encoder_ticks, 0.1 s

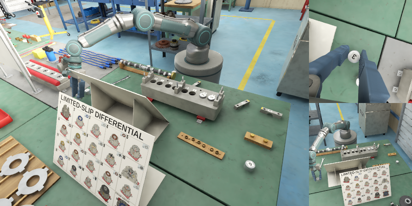R joints 32 61 45 13 56 142, 756 -398 65, 36 0 -93, 0 -100 0, 31. Torso joints 83. Base. Camera 1149 429 633, -61 -46 -64, -55 83 -7
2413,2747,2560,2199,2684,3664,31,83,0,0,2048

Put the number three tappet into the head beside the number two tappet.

2412,2726,2506,2188,2759,3684,23,83,0,0,2048
